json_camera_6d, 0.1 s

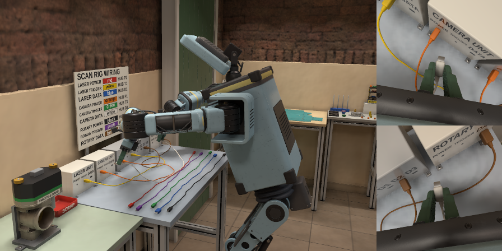R -157 77 2044, -34 82 46, 63 -17 76, 16. L -313 164 1652, -43 88 19, -1 -22 98, 16. Base. Camera 1454, 1 -97 -23
{"right": {"position": [-0.157, 0.077, 2.044], "rotation": [-0.703, -0.548, 0.454, 0.626, -0.172, 0.761], "gripper": 0.016}, "left": {"position": [-0.313, 0.164, 1.652], "rotation": [-0.903, -0.416, -0.104, -0.011, -0.220, 0.975], "gripper": 0.016}, "base": [0.000, 0.000, 0.000]}

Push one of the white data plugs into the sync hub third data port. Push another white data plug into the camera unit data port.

{"right": {"position": [-0.180, 0.078, 2.037], "rotation": [-0.766, -0.527, 0.367, 0.526, -0.188, 0.829], "gripper": 0.000}, "left": {"position": [-0.322, 0.157, 1.683], "rotation": [-0.892, -0.450, 0.030, 0.146, -0.225, 0.963], "gripper": 0.000}, "base": [0.000, 0.000, 0.000]}
